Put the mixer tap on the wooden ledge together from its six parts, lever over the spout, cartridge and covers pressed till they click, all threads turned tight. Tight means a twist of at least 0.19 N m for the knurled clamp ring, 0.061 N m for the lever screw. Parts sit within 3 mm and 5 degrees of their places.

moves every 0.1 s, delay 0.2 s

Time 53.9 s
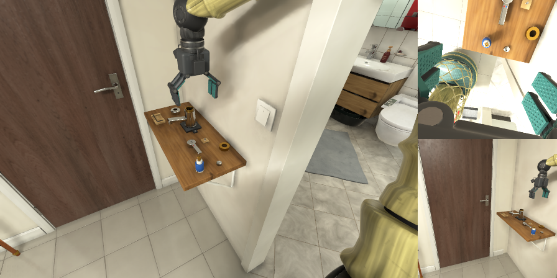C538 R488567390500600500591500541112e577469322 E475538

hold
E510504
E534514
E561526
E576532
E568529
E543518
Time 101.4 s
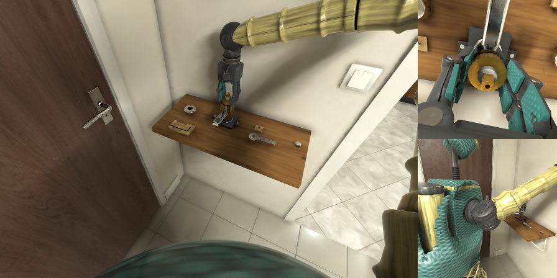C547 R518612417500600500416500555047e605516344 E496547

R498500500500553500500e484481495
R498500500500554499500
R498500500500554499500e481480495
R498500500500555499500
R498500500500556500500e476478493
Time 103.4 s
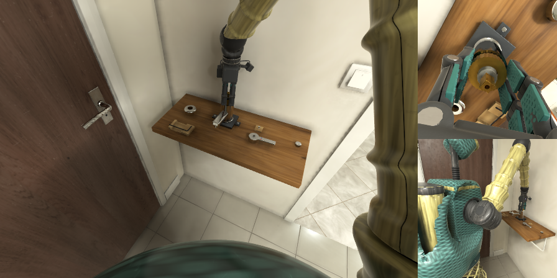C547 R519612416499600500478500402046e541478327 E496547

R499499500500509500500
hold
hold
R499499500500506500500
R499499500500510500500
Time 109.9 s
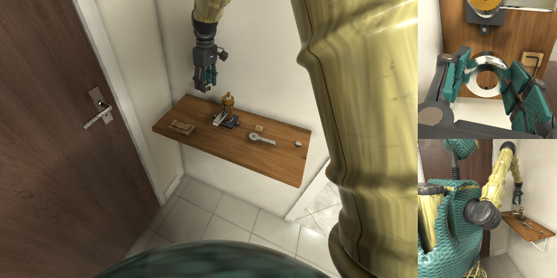C547 R498600424499600501437500422054e519482325 E496547

R541502485e523489493
R527512490e514497500
R512520496
R503519499
R500512500
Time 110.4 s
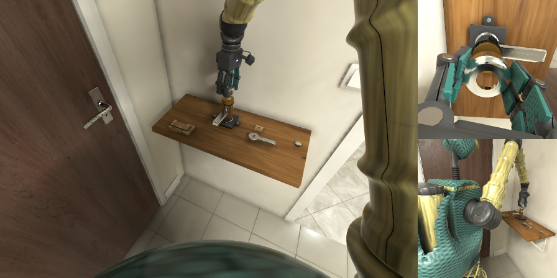C547 R518602417499600500437500422054e531474321 E496547

hold
R500500499
hold
hold
R500502500
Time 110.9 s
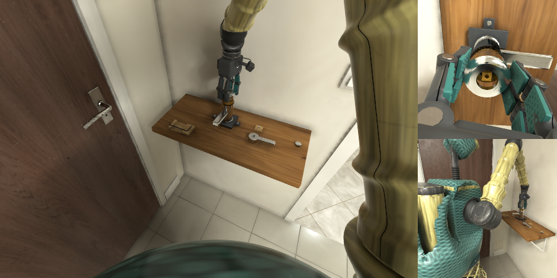C547 R518607416500600500437500422054e531476323 E496547

R501504499
R501507499
R500509500
R500510500
R499510500
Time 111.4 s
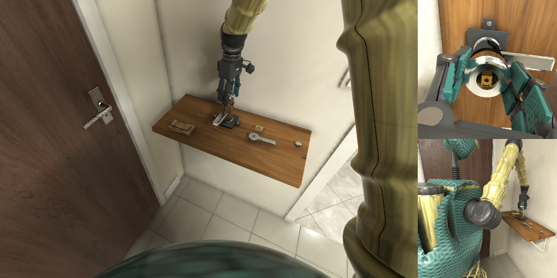C547 R519609416500600500437500422054e531477324 E496547

R499510500
R499509500
R499509500
R499512500
R499512500
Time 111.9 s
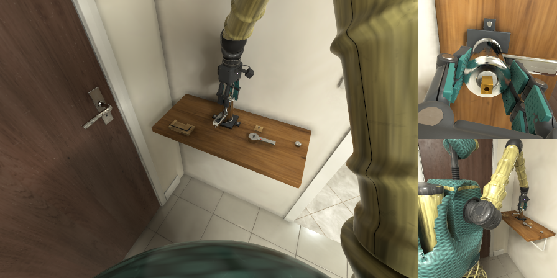C547 R519613417500600500437500422054e531479326 E496547

hold
hold
R499507500
R499503500
R499499500
R499497500e503499500
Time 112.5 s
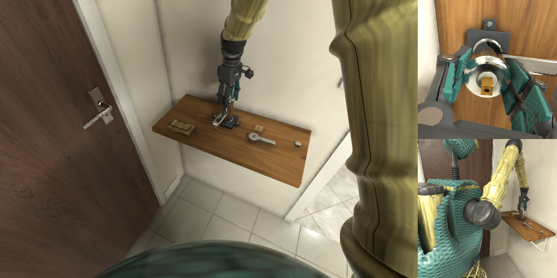C547 R519613417500600500437500422054e530479326 E496547

R498496500e503499500
hold
hold
R499496500499500500516
hold
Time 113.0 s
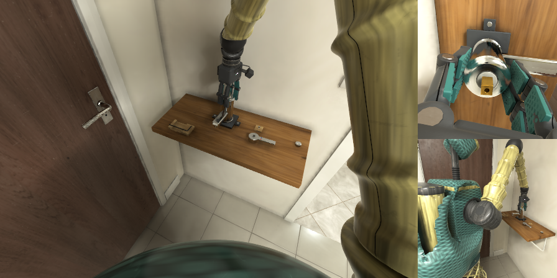C547 R518613416500600500437500422054e531478325 E496547

R499497500
hold
R500496500
R500488500
R502478497501493500481
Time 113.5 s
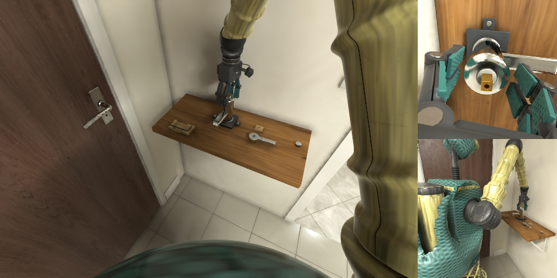C547 R518612416500600499437500422070e531478326 E496547

R505471494500481500500
R508473490500470500500e533484488
R511483488500461500500e543488492
R512492487499456500500
R512497486499454500500
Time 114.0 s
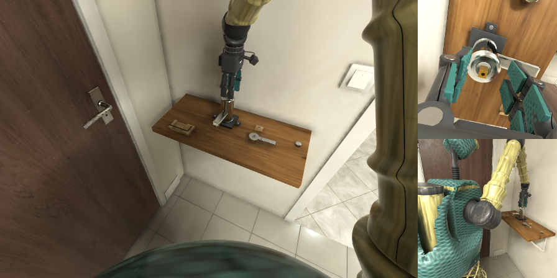C547 R520601414500600500460500408051e539472320 E496547

R511499486499454500500
R512500486499454500500e549502499
R512501486500454501500e551505499
R513502486500454501500e548507499
R512503485499455500500e546510500
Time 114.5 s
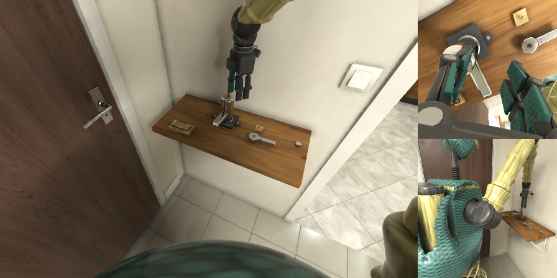C547 R527598406501600500545500411051e564470318 E496547

R511504485499455500500e545513500
R511506486500455500500e543514500
R512507486500454500500e543517501
R512510486499454500500e541519501
R512513486499454500500e539521502
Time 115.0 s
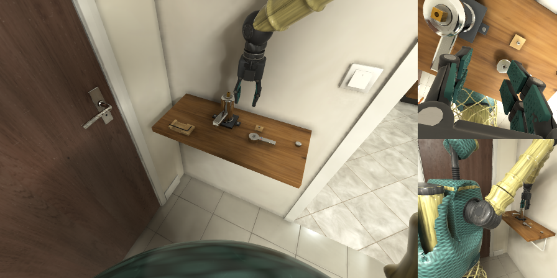C547 R534601398500600501598500479051e590476317 E496547

R512516486500455500500e538523503
R511521486500455500500e535525504
R511529486499457500500e529528507
R509537488499462500500e523528511
R507539491500472500500e515524513
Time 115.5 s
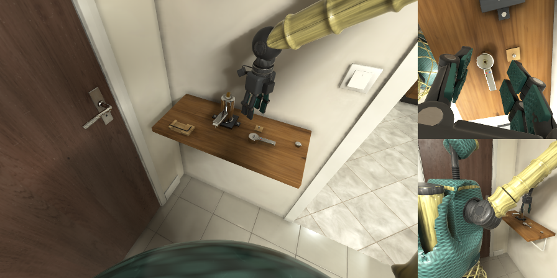C547 R540609390500600501578499563051e611488318 E496547

R504535494500484500500e506518513
R501527496500493500500
R500517499500497500500
R500509500
R500503500
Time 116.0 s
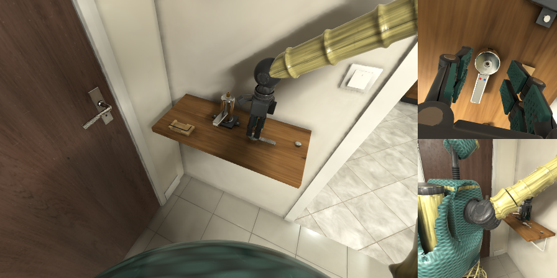C547 R544628386500600500542500591051e618500325 E496547

hold
hold
R500504500
R500510499500501500500
R500514500
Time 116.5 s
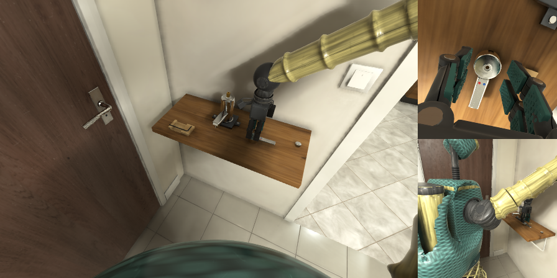C547 R544631386500600500541500591051e618501326 E496547

R500515500
R499512499
R499507499
R500503500
R500501500
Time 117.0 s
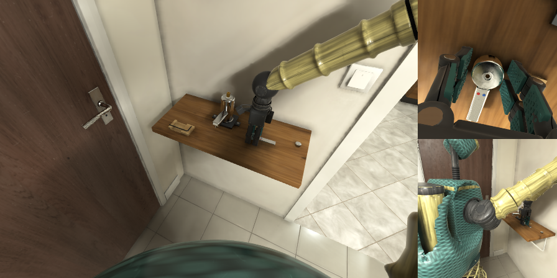C547 R544638386500600500542500591051e615503329 E496547

hold
R500500500500500500460
R500500500500500500460
R499500499500500500460
R499500499500500500490e503502499
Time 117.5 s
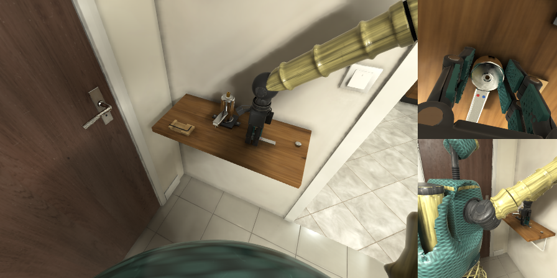C547 R544638386500600500542500591040e615503330 E496547

R500500500500500500490
R500500500500500500490
hold
hold
hold
hold
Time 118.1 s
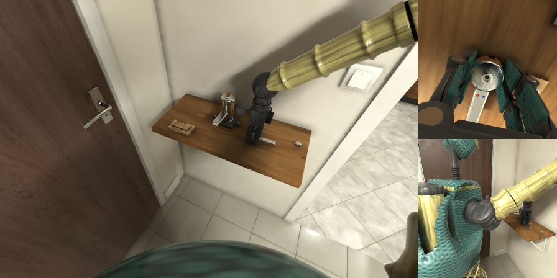C547 R544638386500600500542500591039e616504329 E496547

R500492500
R499483500
R498470501500502500500
R497459503500505500500e506485483
R495453506500508500500e503483483
R493452509500513500500e495480486
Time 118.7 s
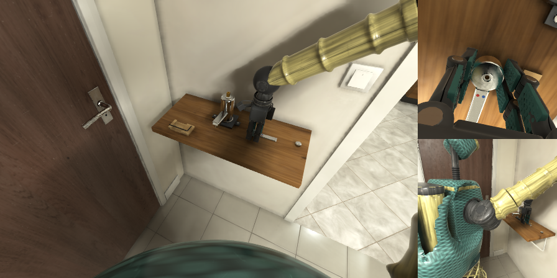C547 R544633386500600500542500591039e617500326 E496547

R488454513500520499500e486478490
R483458518500527499500
R480465522500534500500
R478472526500538500500
R477481527500540500500e457484508
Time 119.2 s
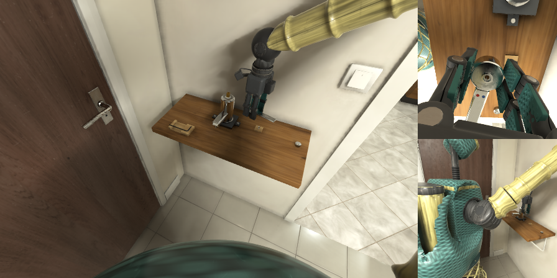C547 R540608391500600500565500576039e612489319 E496547

R475488528500542500500e455488510
R476494527500542500500e453490511
R477497527501541500500e453493512
R479501524501537499500e457496511
R482504519501531499500
